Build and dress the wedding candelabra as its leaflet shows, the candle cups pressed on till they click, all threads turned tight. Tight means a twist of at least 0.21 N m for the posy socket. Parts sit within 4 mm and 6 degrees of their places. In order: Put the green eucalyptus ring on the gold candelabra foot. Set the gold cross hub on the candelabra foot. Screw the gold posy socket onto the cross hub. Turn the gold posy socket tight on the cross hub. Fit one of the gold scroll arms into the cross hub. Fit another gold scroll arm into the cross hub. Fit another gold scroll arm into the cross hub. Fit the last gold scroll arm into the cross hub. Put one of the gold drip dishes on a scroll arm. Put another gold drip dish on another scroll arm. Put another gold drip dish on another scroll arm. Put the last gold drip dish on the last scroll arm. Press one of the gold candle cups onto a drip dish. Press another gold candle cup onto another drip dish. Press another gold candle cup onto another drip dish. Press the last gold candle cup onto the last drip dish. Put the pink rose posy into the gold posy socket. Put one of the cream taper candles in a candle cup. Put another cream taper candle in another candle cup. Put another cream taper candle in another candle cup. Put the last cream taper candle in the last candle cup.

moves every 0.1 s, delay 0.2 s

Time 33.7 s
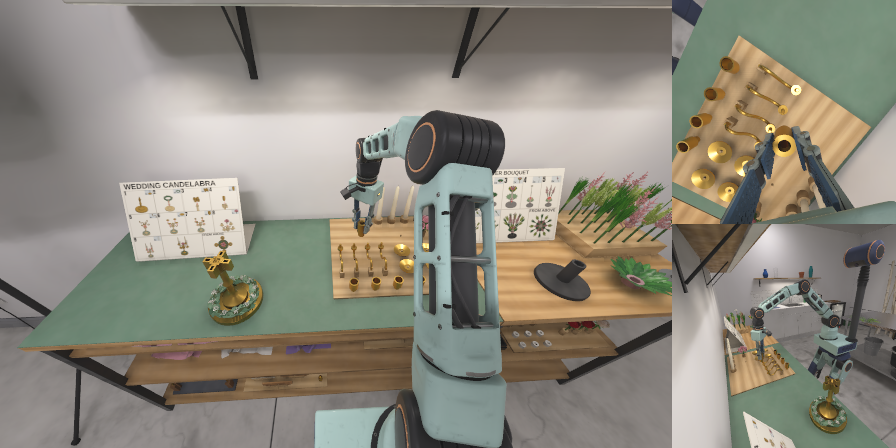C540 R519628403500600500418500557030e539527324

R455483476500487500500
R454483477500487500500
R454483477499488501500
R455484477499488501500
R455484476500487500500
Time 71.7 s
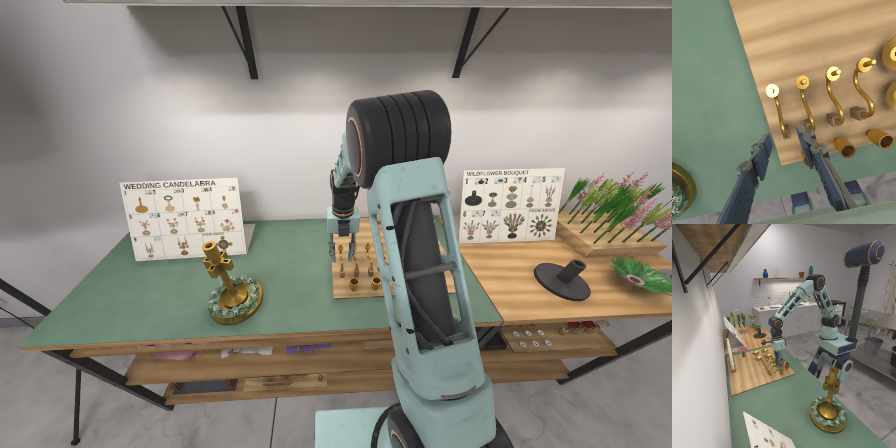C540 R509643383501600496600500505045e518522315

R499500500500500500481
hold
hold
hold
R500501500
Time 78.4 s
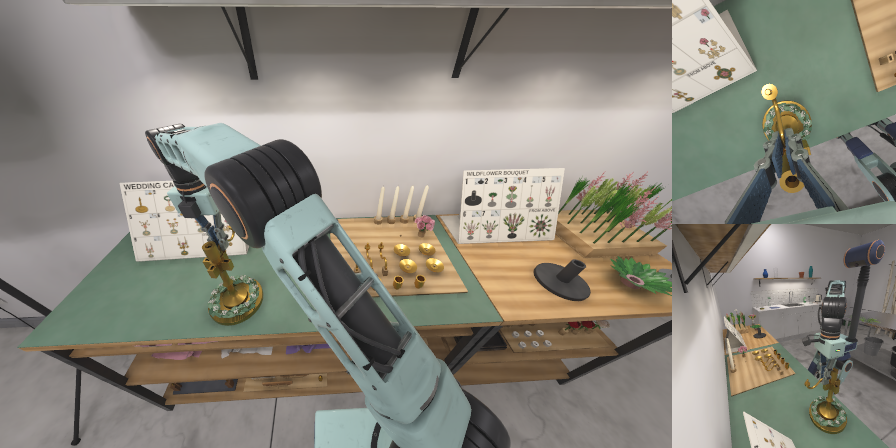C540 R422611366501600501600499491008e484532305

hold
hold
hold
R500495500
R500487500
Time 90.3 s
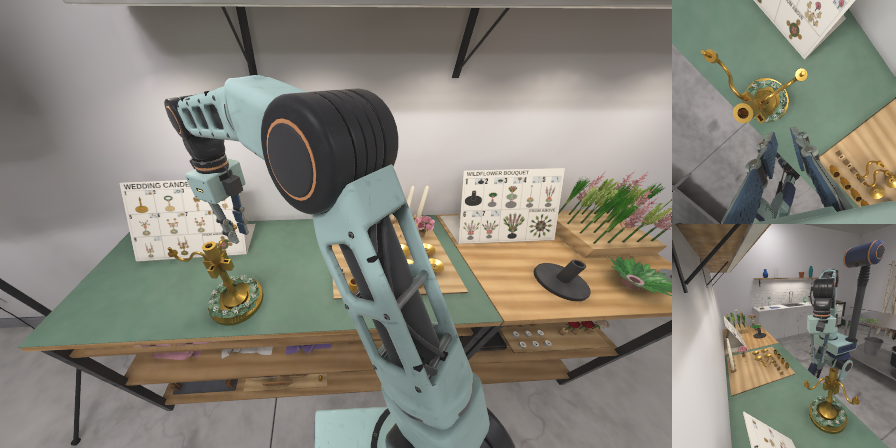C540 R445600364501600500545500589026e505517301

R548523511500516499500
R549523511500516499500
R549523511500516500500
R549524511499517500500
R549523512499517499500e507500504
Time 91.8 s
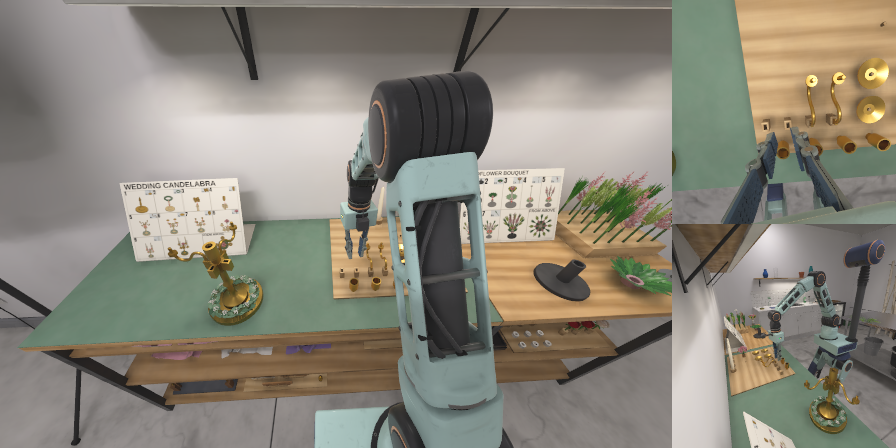C540 R524639382500600496599500517026e525519313

R515507504501505499500
R507503502
R503502501500501500500
hold
R500500500
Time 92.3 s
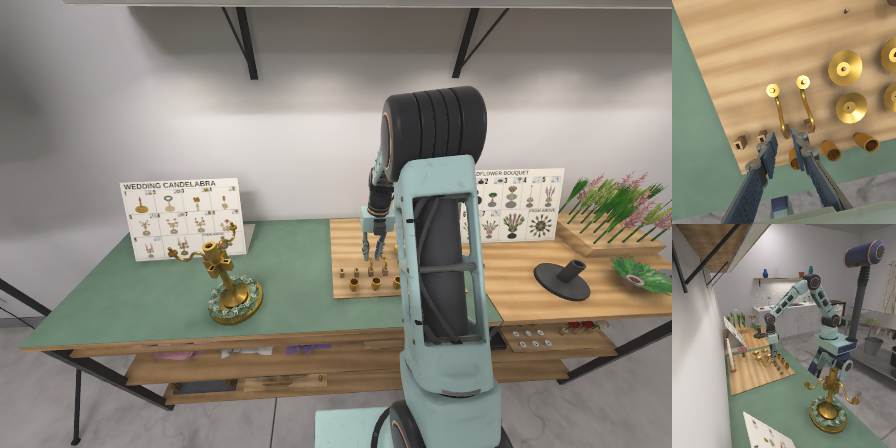C540 R535643384500600496600500505026e528521317

hold
hold
R499505500
R499511500
R499516500
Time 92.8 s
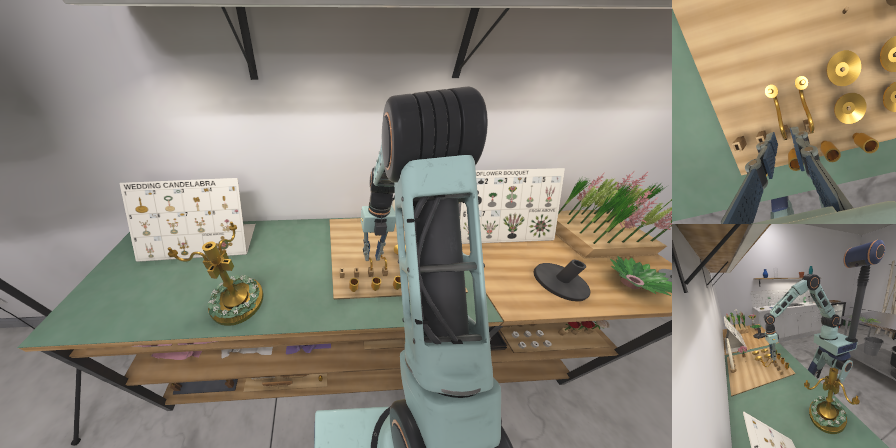C540 R535645384500600496600500505026e528521317

R499517500
R499514499
R500510499
R501505500
hold
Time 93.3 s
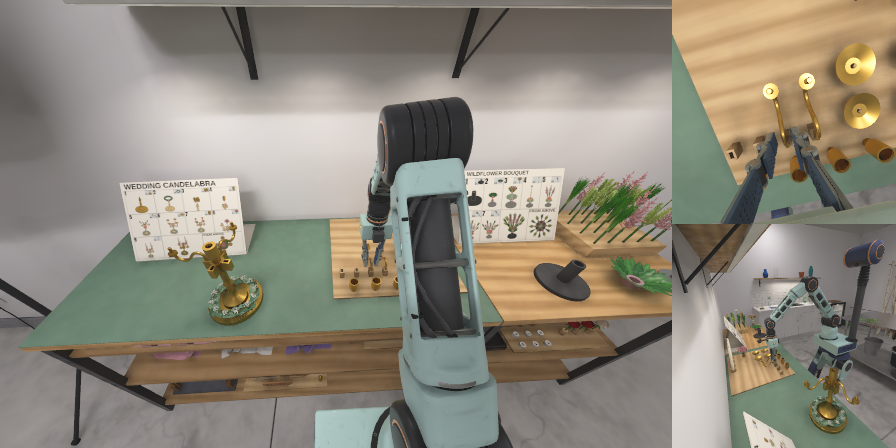C540 R534652384500600496600500505026e527524320

hold
hold
R500500500500500500474
hold
hold
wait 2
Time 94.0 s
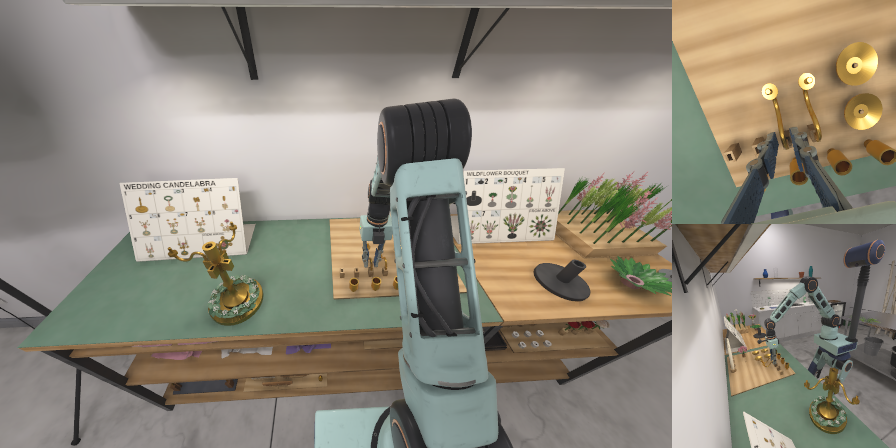C540 R535652384500600496600500505013e528525321

hold
R500495500
R500487500
R499478500
R499473499500501500500
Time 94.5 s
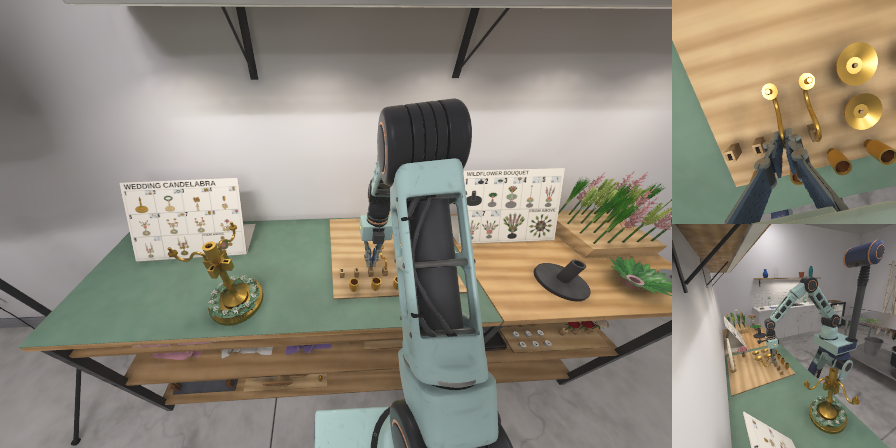C540 R535650384500600496600500505007e528524319

R491471497500505500500
R478469494500510500500
R468471491500515499500
R463476489500517500500
R462481489500518500500
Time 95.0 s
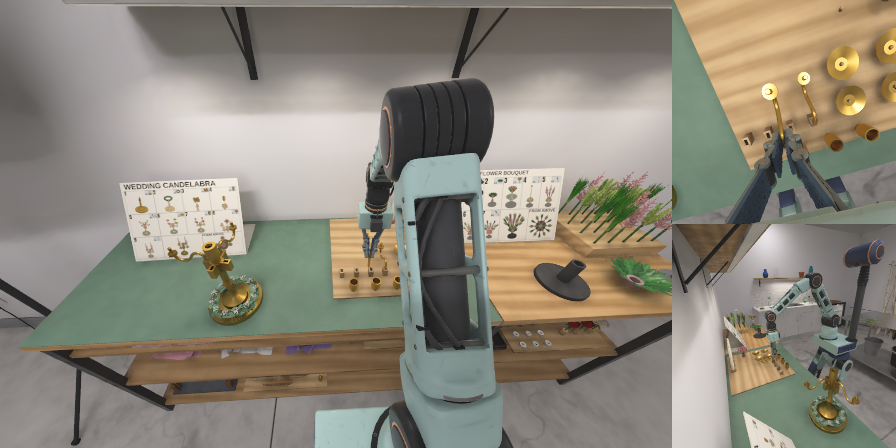C540 R526634381500600497600500491007e524517310

R461484489500518500500
R460485489500519500500
R461486489500519501500
R461487489501518501500
R461488489500518500500
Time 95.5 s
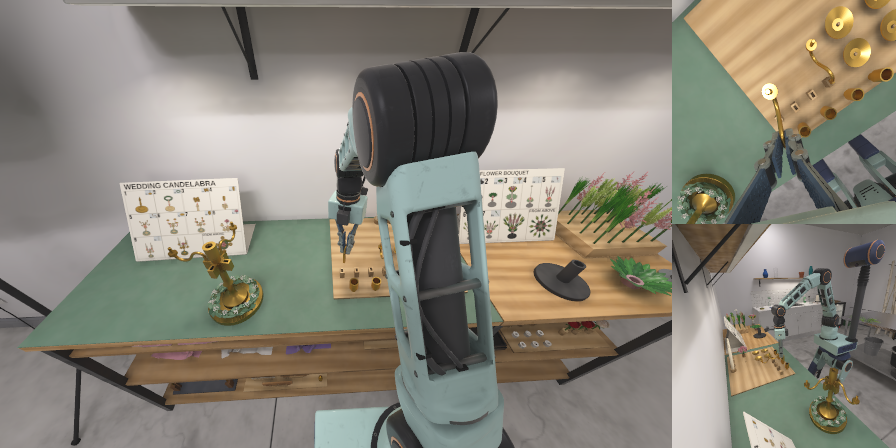C540 R505625375499600498590500457007e517513301

R461487489500519500500
R461487489500519501500
R462488489500518501500
R461488488500518500500
R461488489500518500500
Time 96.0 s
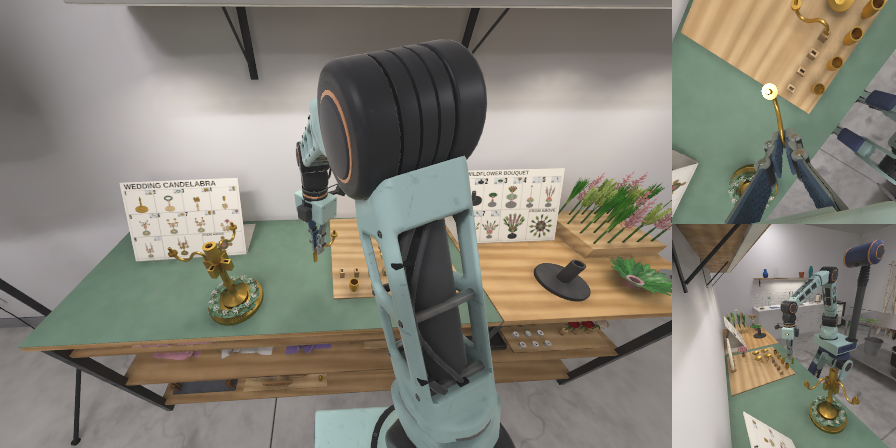C540 R486619370499600499572500431007e511512295

R462488489501518500500
R461488489501519500500e483503491
R461488488500519500500
R461487489500518500500
R461487489500518500500
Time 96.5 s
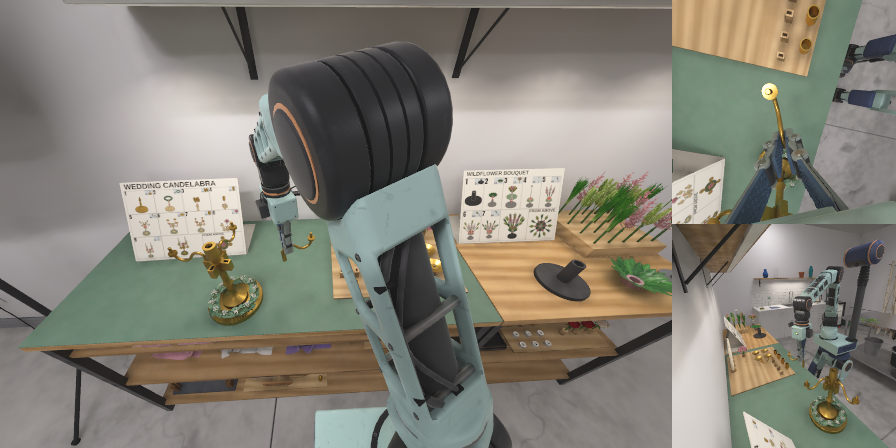C540 R464612364499600500544500410007e503513290

R462488489500519500500
R461488489500519500500
R463489489500517500500
R465489490500516500500
R473492492500513500500
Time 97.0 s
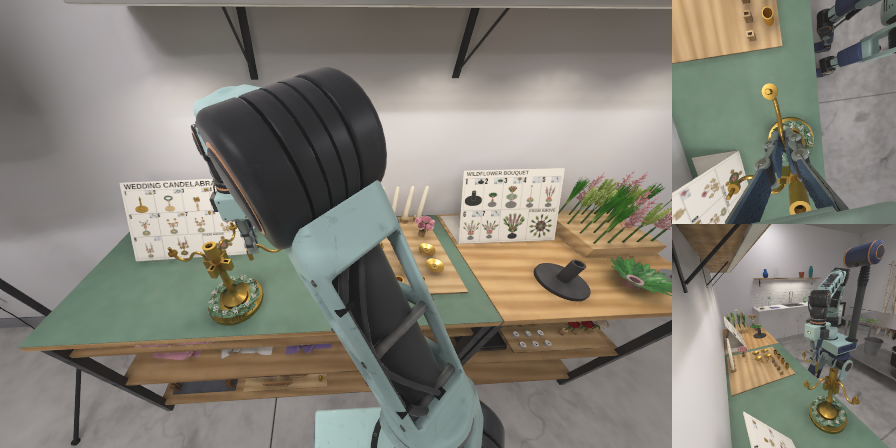C540 R441605357501600500507500400007e493517288

R482494495500509500500
R490496497500505501500
R494498498500503501500
R497499499
hold
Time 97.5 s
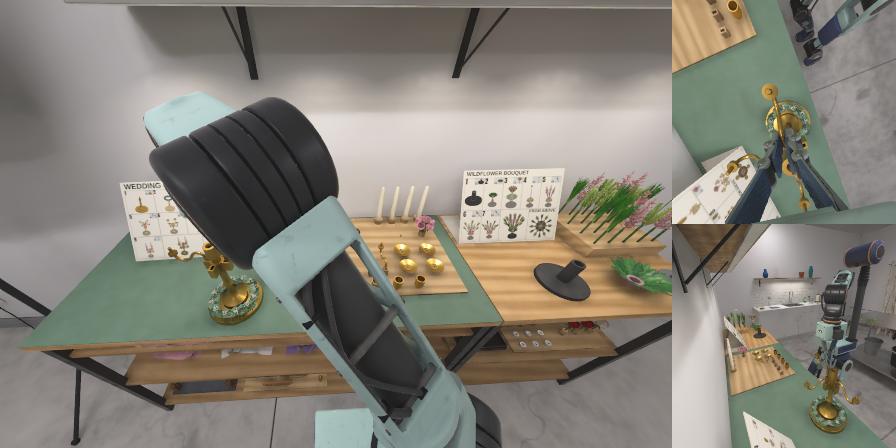C540 R432602355501600500492500400007e488520288

hold
hold
R499504500500500499500
R499508500
R499510500501500499500
R500507500
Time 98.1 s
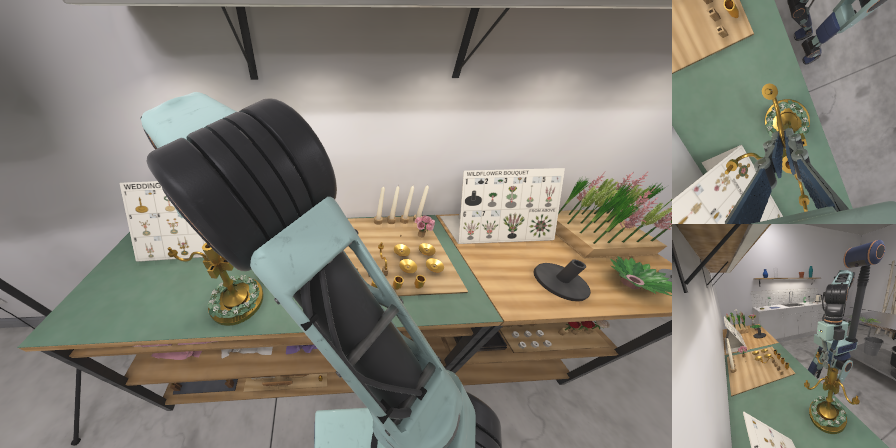C540 R432604355501600500492500400007e488521288

R500504500
hold
hold
hold
R500506500
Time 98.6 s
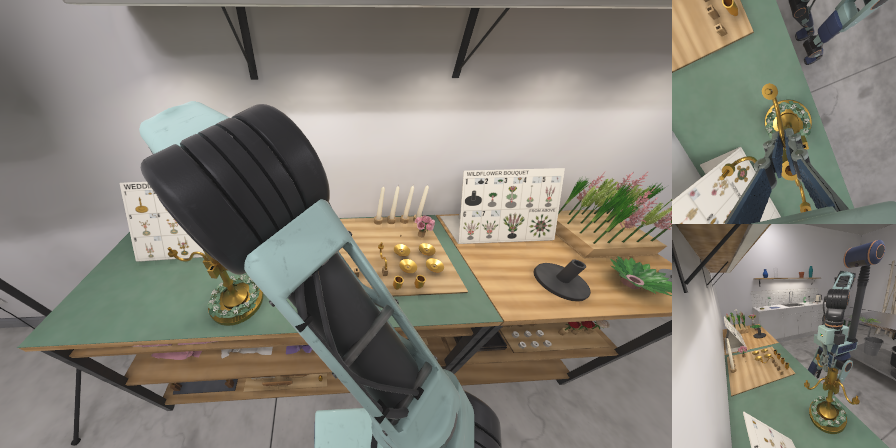C540 R431606355502600501492501400007e487521288

R500512500
R500514500
R500511500
R500506500
hold
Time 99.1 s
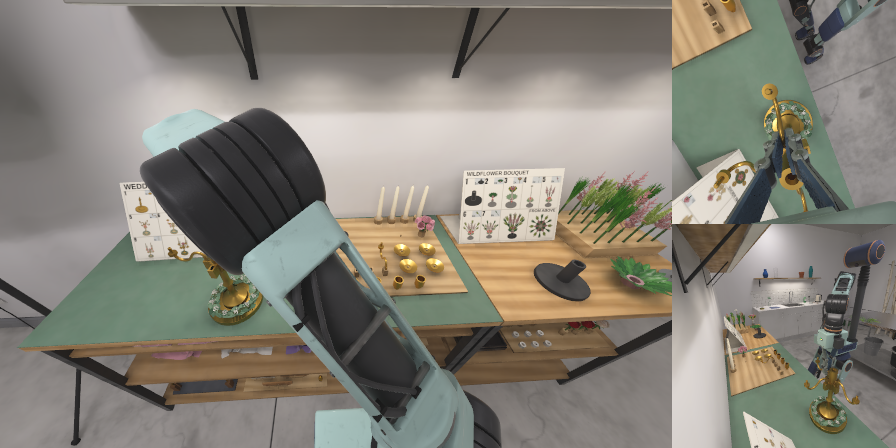C540 R431611355502600501492501400007e486522289

hold
R500503500499500499519
hold
hold
hold
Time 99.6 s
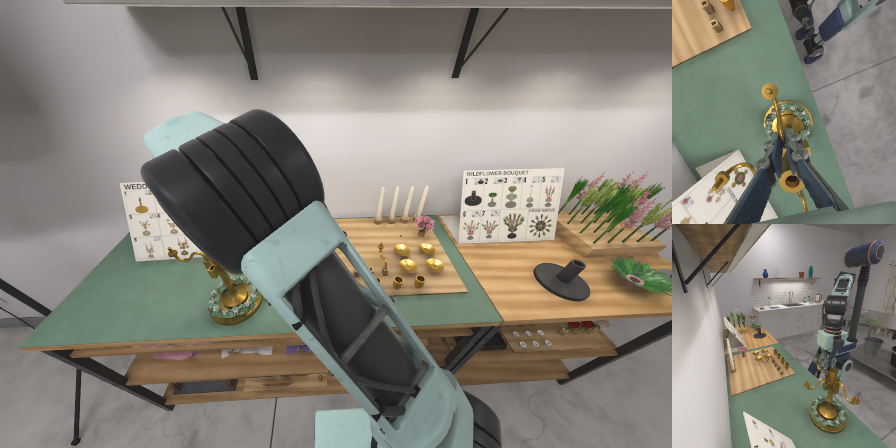C540 R431612355502600501492501400021e486522289

hold
hold
R500494500
R500486500
R502474501
R506463502500502500500
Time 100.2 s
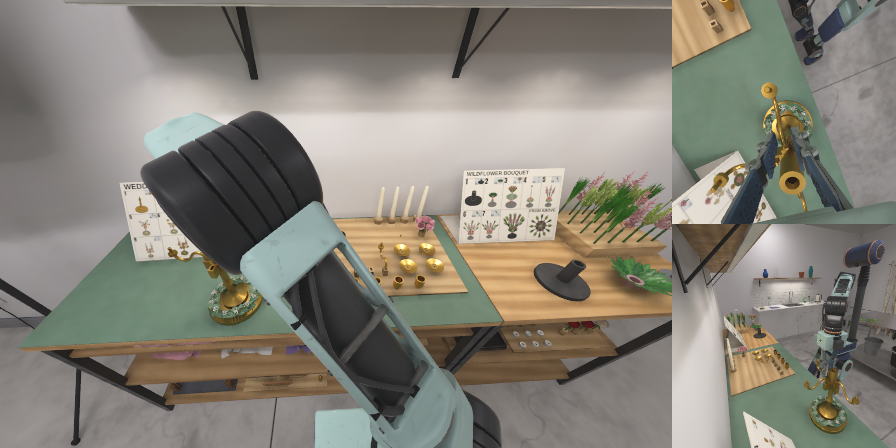C540 R431610355502600501492501400026e486522289

R517461504500506500500
R532470508500511499500
R544486512499515498500
R549502513499517497500
R550514513499518497500
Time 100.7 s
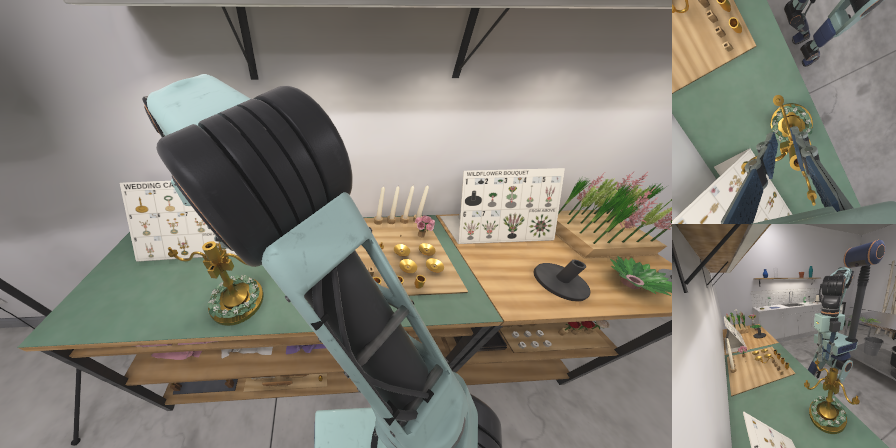C540 R444593358503600500477501403026e494516287

R548519513499517498500
R548522513499517498500
R547524512499517498500
R546524512499516498500
R547524513499516498500
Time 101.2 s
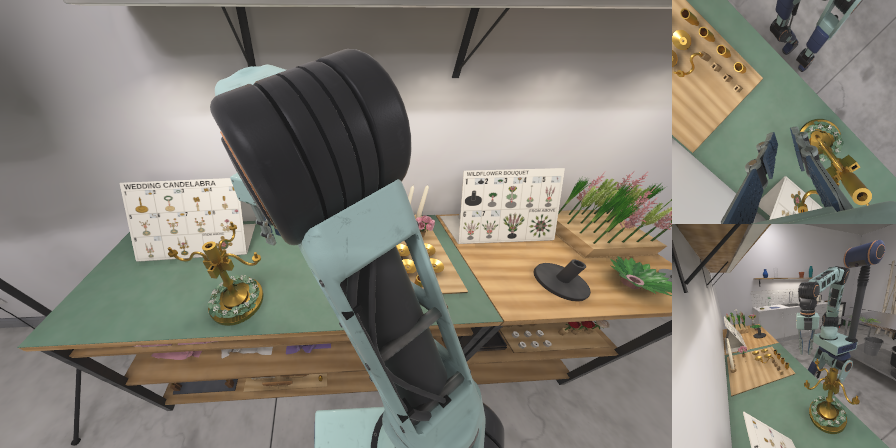C540 R468602364506600497449501414026e501513289

R547524513499517498500
R545523512499517498500e499505512
R546524512499516499500
R547525512499516499500
R547524513499516499500
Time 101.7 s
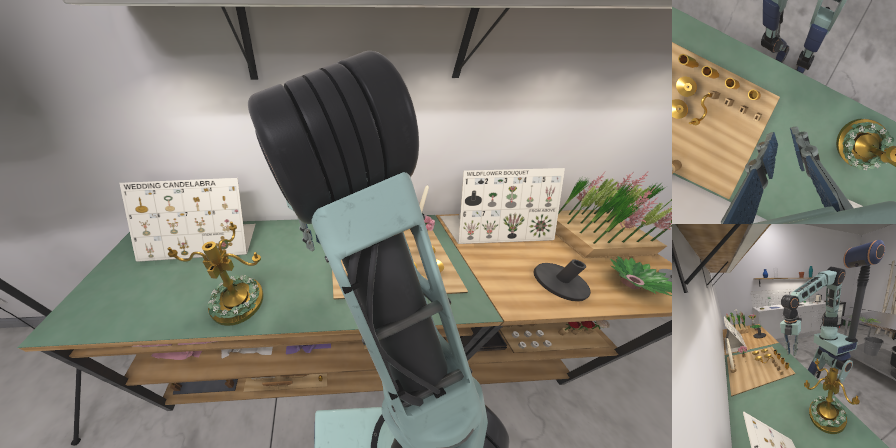C540 R493615371507599492425500434026e502515296

R545523512498516499500
R546523512498516498500
R547524512499516498500
R546524512499517499500
R546524512499517500500
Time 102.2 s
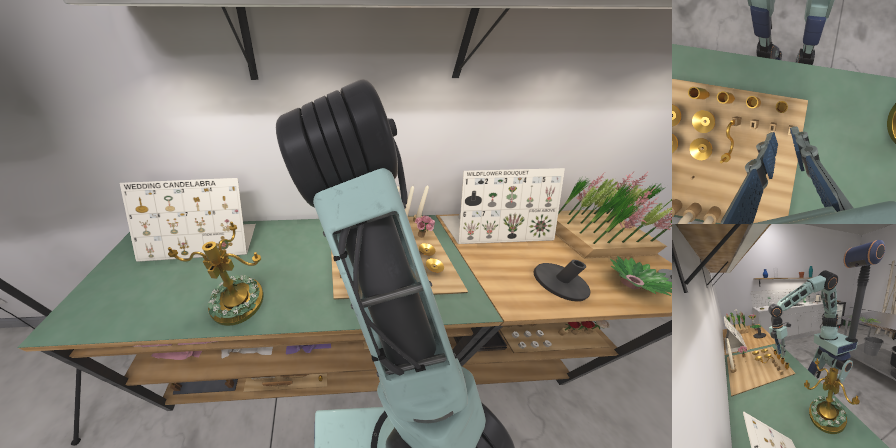C540 R519629377506599487408500460026e504522309

R544523512499515500500
R540520510499514499500
R533517508499512499500
R523512506500508500500
R513506503500504500500
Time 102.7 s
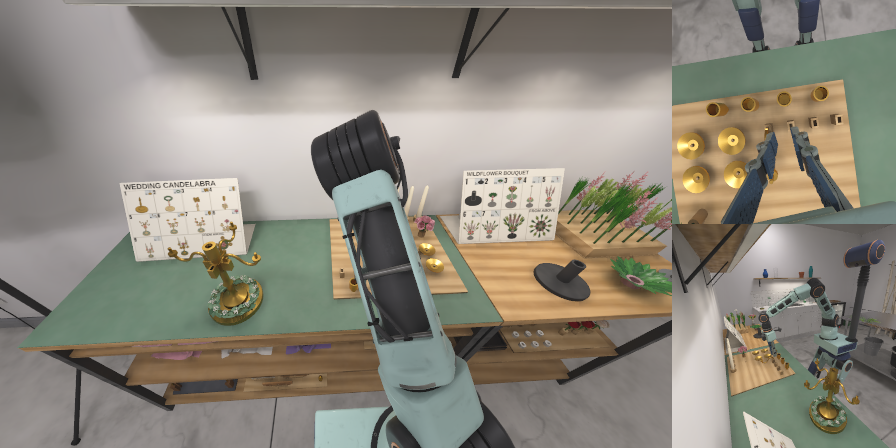C540 R544642384501598482400500490026e511532324

R507503502500502499500
R503502501
R501501501501501500500
hold
R500500500500500500500
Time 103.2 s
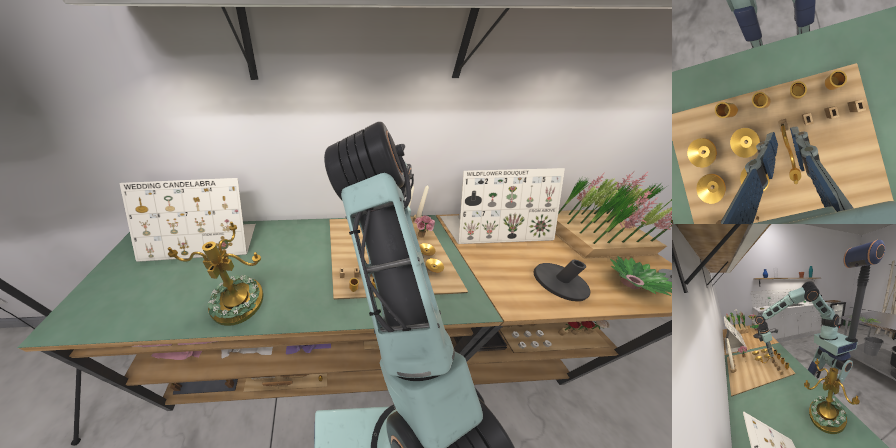C540 R548644385501598482400500495026e513534327

hold
R500503500
R500507499
R500512499
R500515500
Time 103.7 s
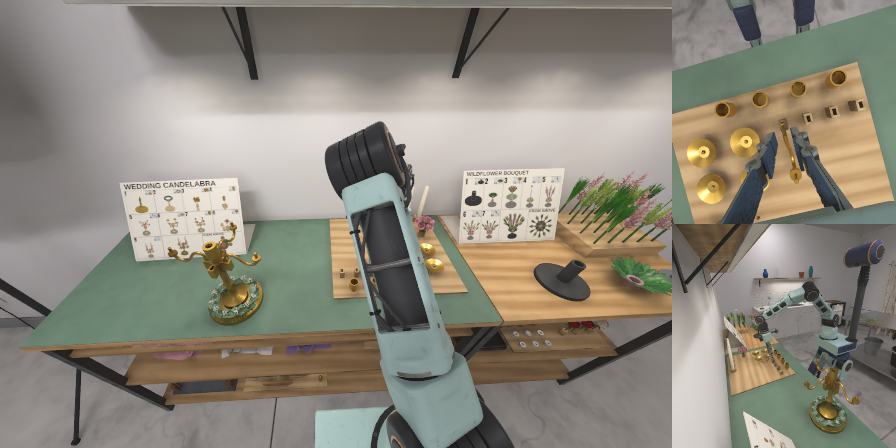C540 R548645385501598482400500495026e513535327

R500516501
R500513500
R500508500
hold
hold
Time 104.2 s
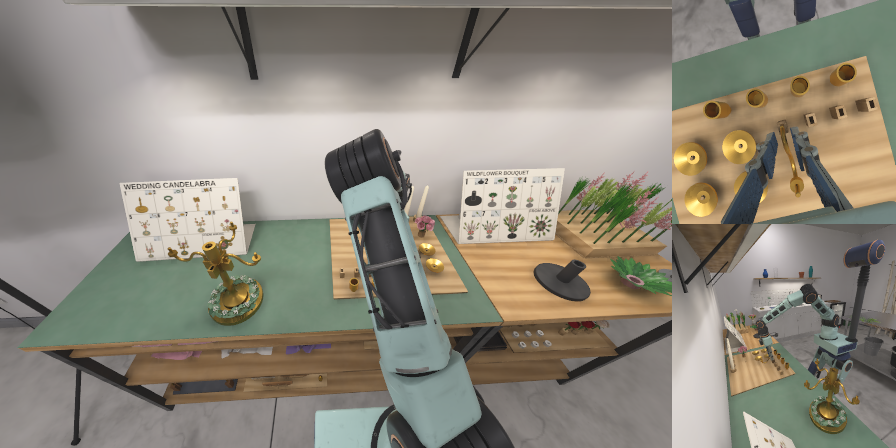C540 R548652385501598482400500495026e513538330

hold
R499500500500500500474
hold
hold
hold
hold
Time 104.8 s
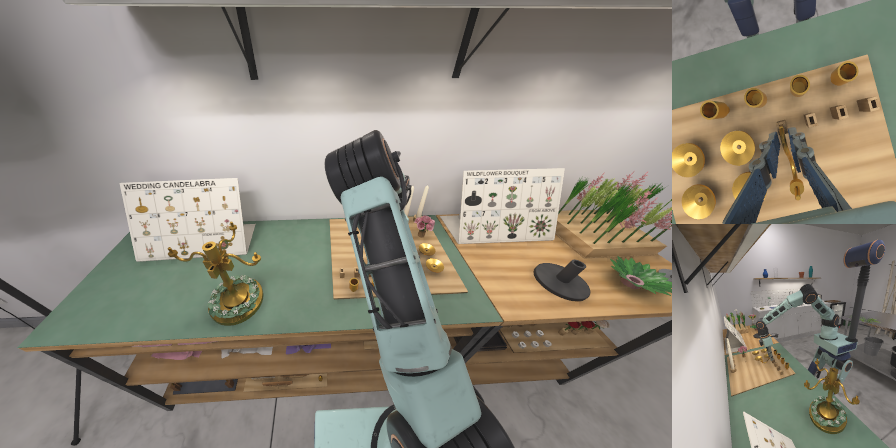C540 R548652385501598482400500495007e513538330

hold
R500495500
R500486500
R500477500
R500471500
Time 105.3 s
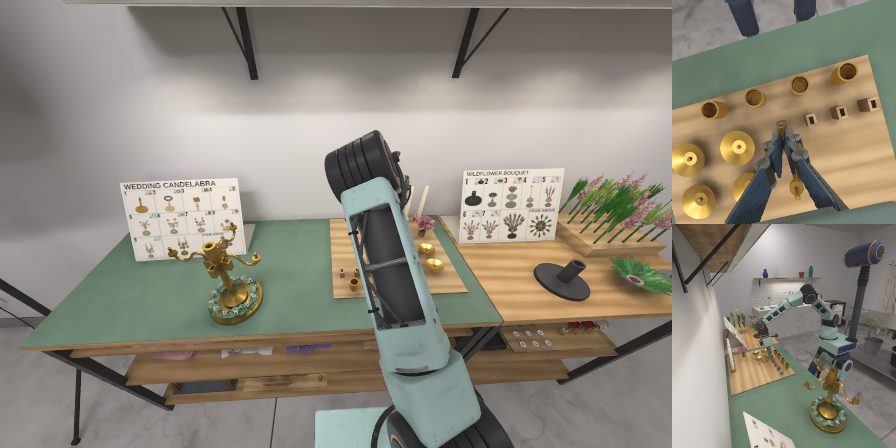C540 R548650385501598482400500495007e513537329

R494466501500496500500
R484462502500490500500
R476465502500485499500
R472470503500482500500
R471477502500481500500
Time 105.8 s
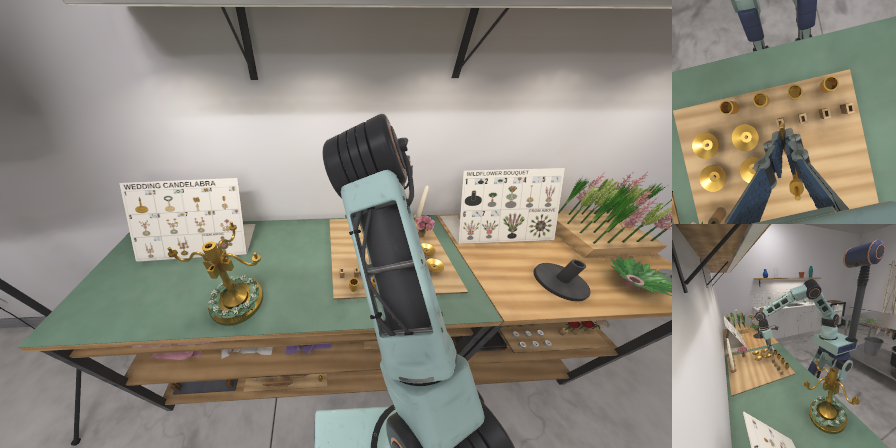C540 R542632385504599483402500482007e511529321

R471481502500481500500
R471484501500481500500
R471485500500481501500
R471486499500481501500
R472487499500481500500
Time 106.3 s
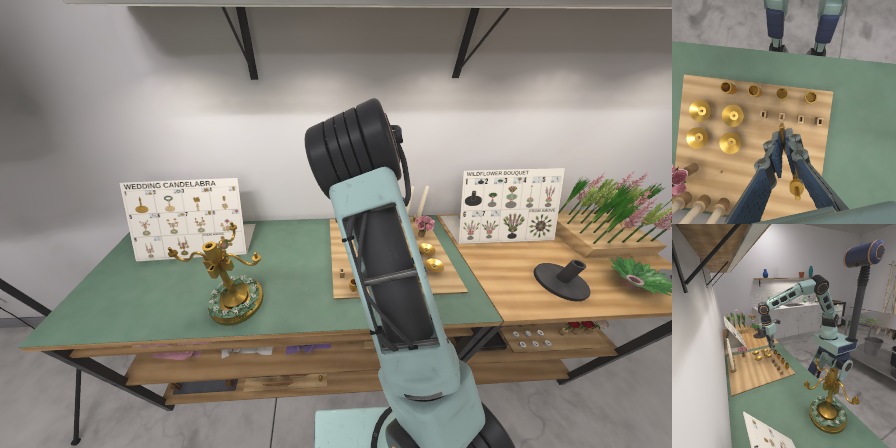C540 R526621386509599486415500448007e507524314

R472489498500481500500
R471489498500481501500
R472489497500481501500
R472489496500481500500
R472489495500481500500
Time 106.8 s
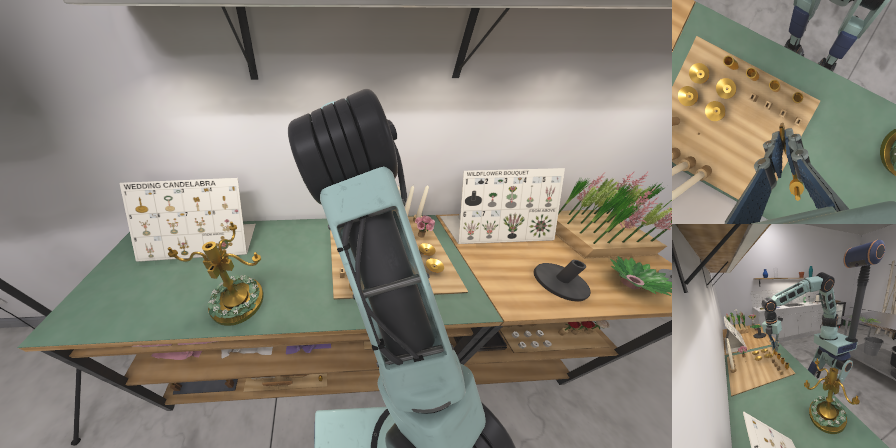C540 R510615385513599490439500421007e504521308

R473490495500481501500
R474490494500481501500
R473489493500481500500
R473490492500481500500
R474490492500481501500
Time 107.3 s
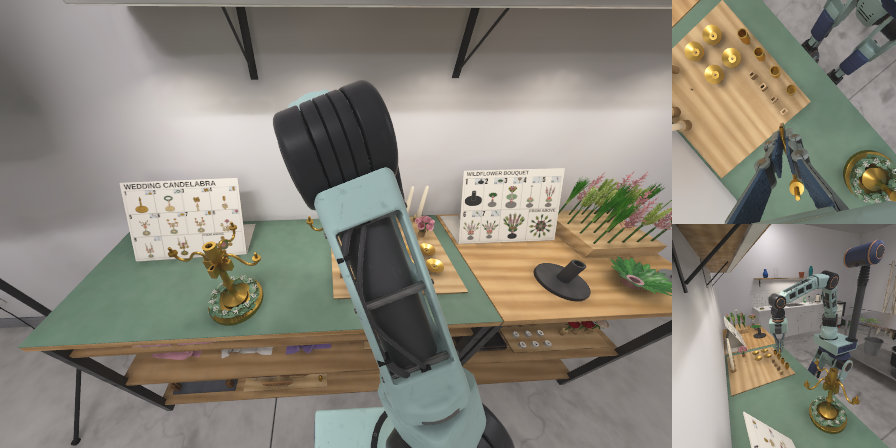C540 R497610382515599495468500405007e502519302

R474489492500481501500
R474489491500481501500
R474490490500481500500
R475490489500481500500
R475489488500481500500
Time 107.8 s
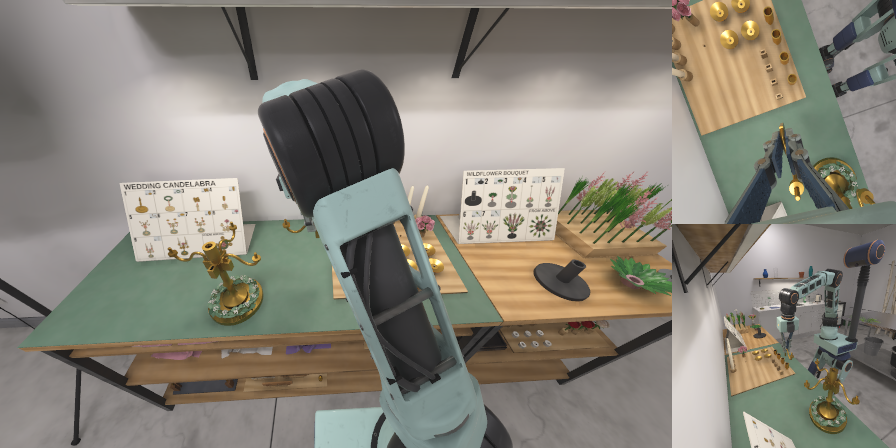C540 R483604378515599500503500400007e502516296

R475489488500481501500
R474489487500481501500
R475490486499481500500
R475490485499481500500
R476489485500481501500
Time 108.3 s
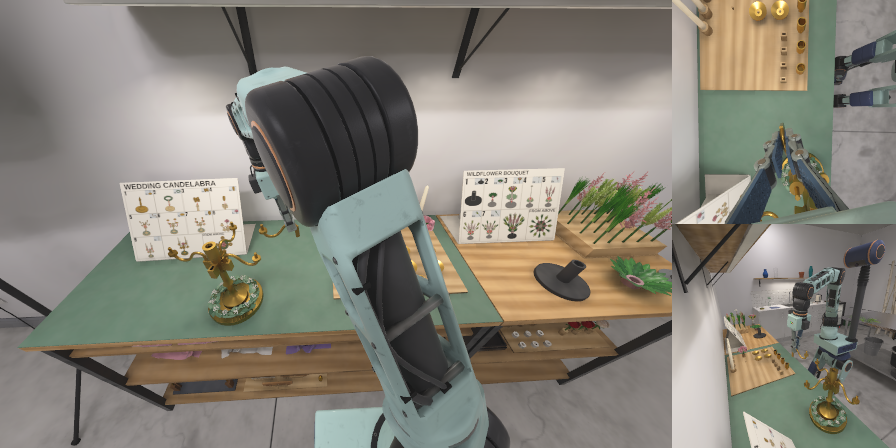C540 R467598371514599506542500409007e502514292

R476489485500481501500
R476490484500481500500
R476491484500481500500
R475491482499481501500
R476492482499481501500
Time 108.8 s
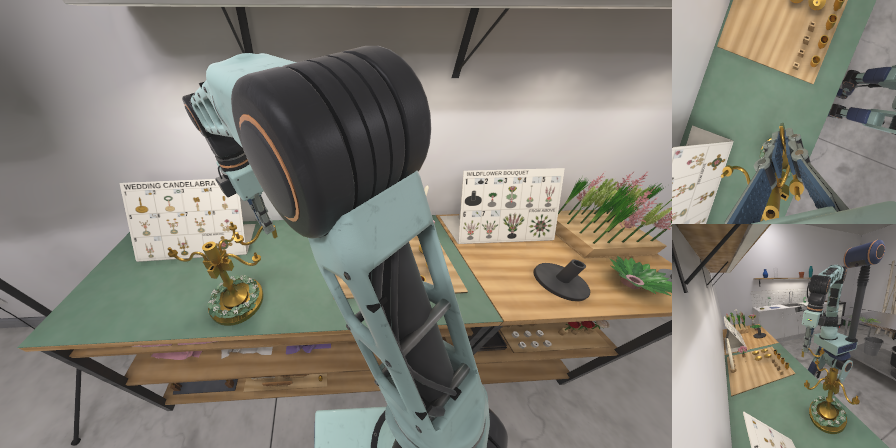C540 R456593363511599510569500428007e502512287

R475494482500481500500
R474495482500481500500
R473497482500481500500
R471501481499480501500
R469506482499481501500
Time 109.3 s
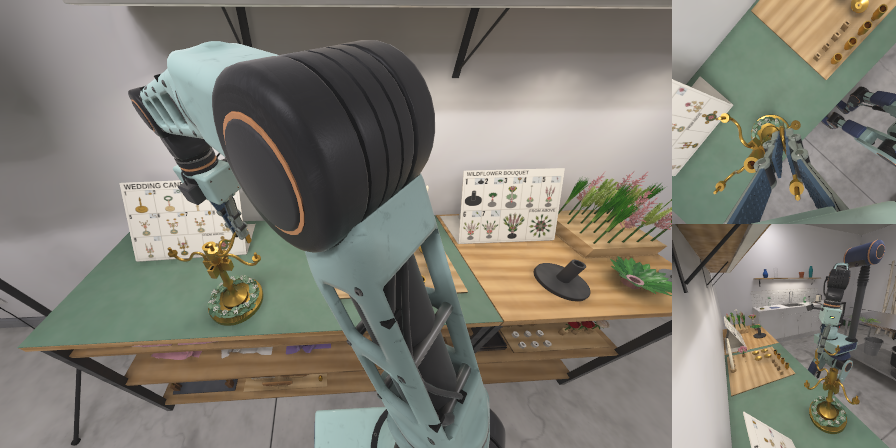C540 R442589353506599513590500457007e501512284

R468513484500483500500
R467521488500485500500
R472524493500489501500
R482520498500495501500
R491513501500498501500
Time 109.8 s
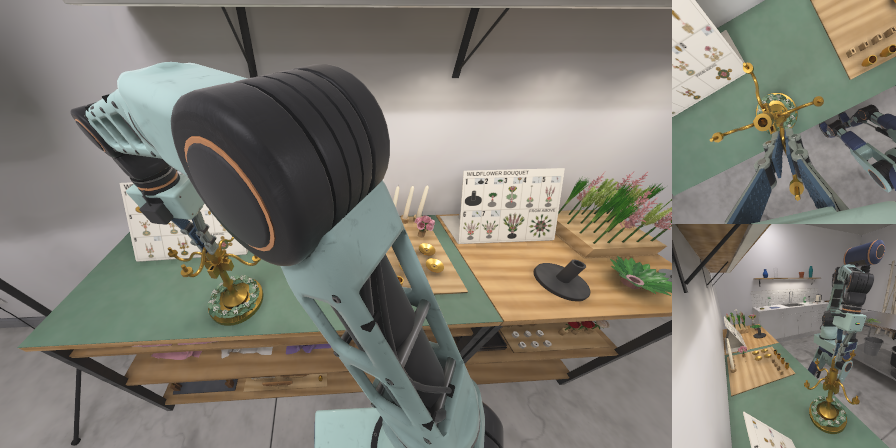C540 R425596345502599514599499488007e494516286

R496507501
R499503501
hold
hold
R499505500500500499500
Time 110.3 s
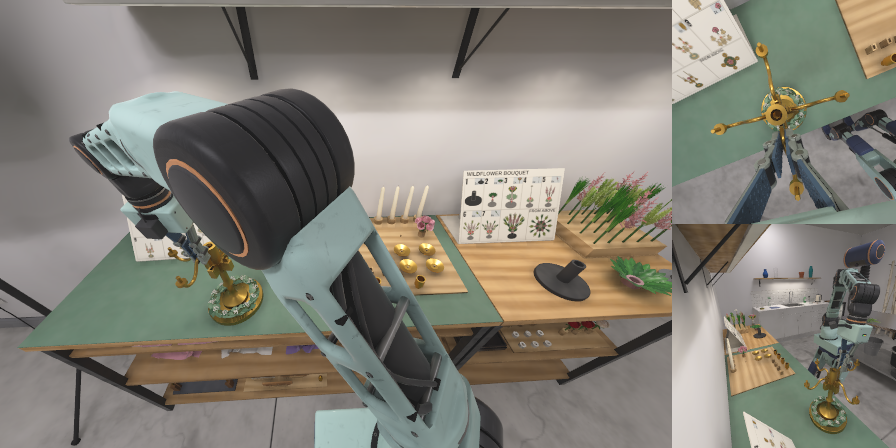C540 R421602345501599514600500491007e492517286

R499510500500500498500
R499510500
R500508500
hold
hold
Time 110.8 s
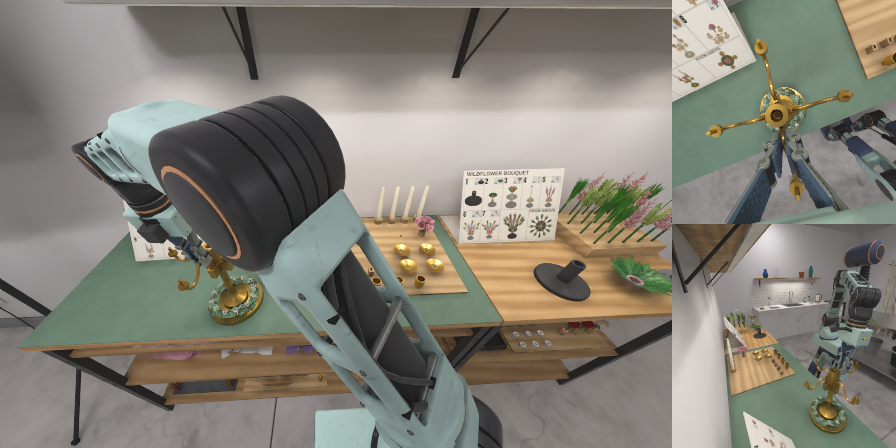C540 R421605345503599514600498491007e490519287

hold
R500506500
R500512500
R500514500e494503499
R500511500
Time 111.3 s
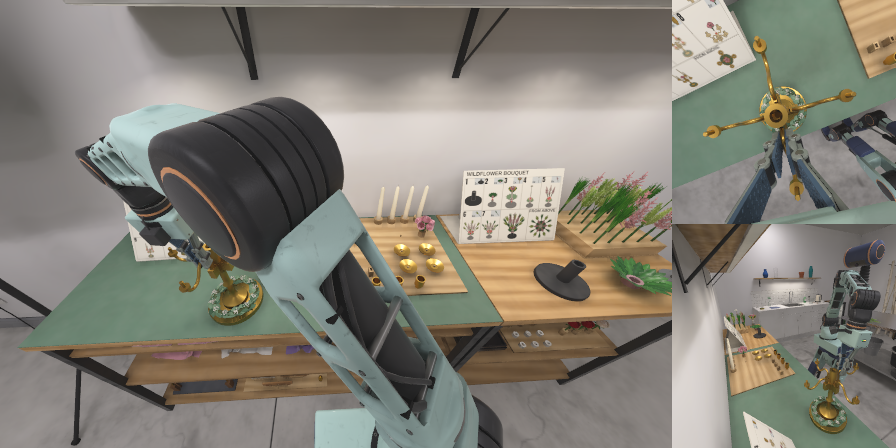C540 R420609345503599514600499491007e489519287

R500506500
hold
hold
R500503500499500499540
R500503500499500499540
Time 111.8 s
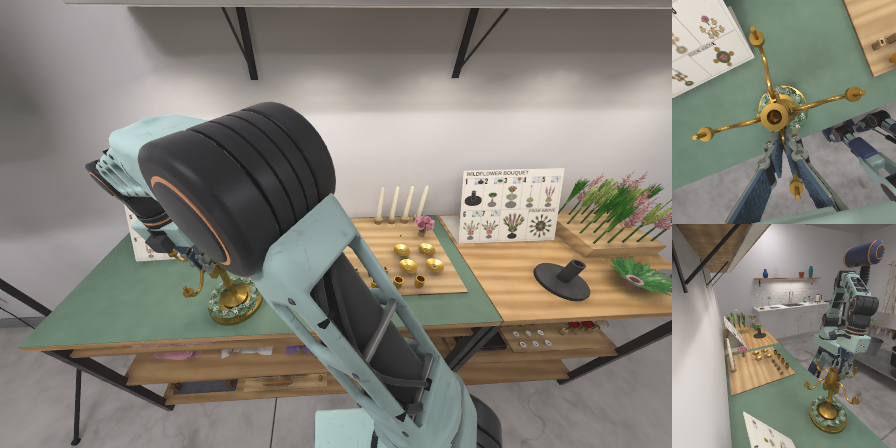C540 R420611345502599514600499492007e488519287

R500502500500500500540
R500499500500500500540
R501499500500500500540
R500500500500500500535
R500500500
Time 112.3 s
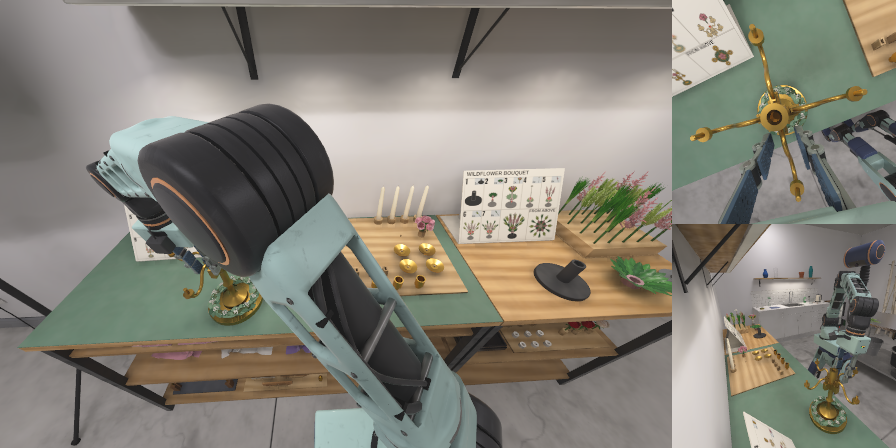C540 R420612345503599513600498492052e488520287

hold
hold
hold
R500495500
R500486500
R502473501
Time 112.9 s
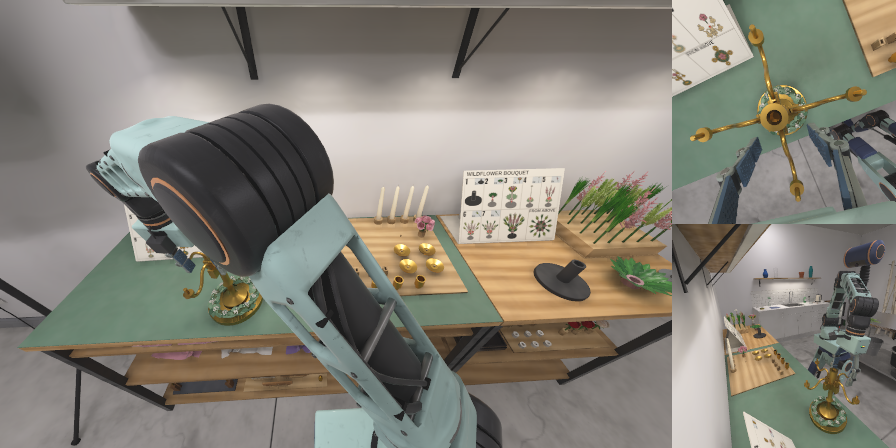C540 R421611345503599514600498492080e488520287

R506461503
R517459507
R533470513499499500500
R544484518498499500500
R548500520498499500500
